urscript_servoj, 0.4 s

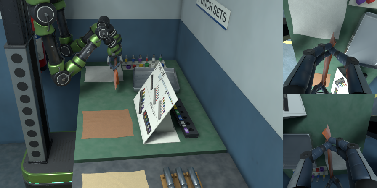R joints -24 2 134 -16 -98 -163, 441 -93 1008, 0 0 -100, -100 1 0, 0, tips 0 -5 143, 12 5 145, -12 5 145. L joints -25 3 133 -18 -99 -160, 446 91 1007, 0 0 -100, 100 7 0, 0, tips 0 6 145, 12 -3 146, -12 -4 147. Torso joints 644. Base. Camera 408 -1689 1798, 11 85 -52, 99 -10 4
servoj([-0.4216, 0.0331, 2.3391, -0.2752, -1.7122, -2.8465]) # right
rq_move(255) # right
set_thumb([0.000, -0.005, 0.143]) # right
set_index([0.012, 0.005, 0.145]) # right
set_middle([-0.012, 0.005, 0.145]) # right
servoj([-0.4330, 0.0495, 2.3160, -0.3221, -1.7196, -2.7937]) # left
rq_move(255) # left
set_thumb([0.000, 0.006, 0.145]) # left
set_index([0.012, -0.003, 0.146]) # left
set_middle([-0.012, -0.004, 0.147]) # left
set_torso([0.644])
set_base([0.000, 0.000, 0.0000])

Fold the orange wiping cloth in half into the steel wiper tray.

servoj([-0.4762, 0.1596, 2.2120, -0.3299, -1.7015, -2.7987]) # right
set_thumb([0.000, 0.012, 0.133]) # right
set_index([0.012, -0.010, 0.138]) # right
set_middle([-0.012, -0.008, 0.138]) # right
servoj([-0.2981, 0.1246, 2.2532, -0.2578, -1.6847, -2.8843]) # left
set_thumb([0.000, -0.017, 0.131]) # left
set_index([0.012, 0.015, 0.137]) # left
set_middle([-0.012, 0.015, 0.137]) # left
set_base([0.000, 0.000, 0.0003])
